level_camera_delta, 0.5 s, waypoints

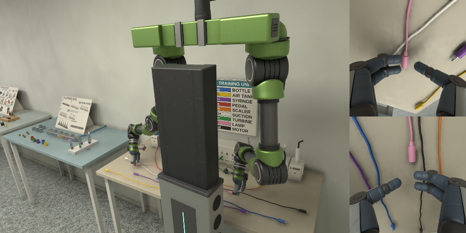R 275 835 1082, 4 100 6, 55 -8 83, 22, tips 0 -20 130, 12 19 131, -12 19 130. L -337 846 1482, 0 100 0, -12 0 -99, 22, tips 0 20 130, 12 -19 130, -12 -19 131. Base. Camera 866, -3 33 94, 100 8 0

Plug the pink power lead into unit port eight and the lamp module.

R462524532493501505501t500499500i500499500m500500500 L502519489500500500501t500500500i500500500m500500500 B500500500
